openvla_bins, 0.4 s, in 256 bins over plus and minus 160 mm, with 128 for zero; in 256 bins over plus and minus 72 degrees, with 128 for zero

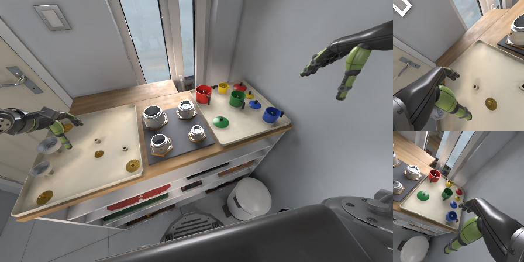R 335 -129 349, 0 64 77, -20 -75 62, 96, tips 15 -12 123, 21 106 124, 4 106 125, -13 107 122, -28 104 102. L -466 11 496, 0 62 79, 24 76 -60, 94, tips 15 8 124, 24 -101 125, 7 -101 125, -10 -40 66, -21 -39 59. Base. Camera 500, 0 -64 -77

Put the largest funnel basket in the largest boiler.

128 128 128 128 128 128 255 128 128 128 128 128 128 128 128 128 128 128 128 128 128 128 55 136 123 128 121 118 249 128 128 128 128 128 128 128 128 128 128 128 128 128 128 128 128 128 128
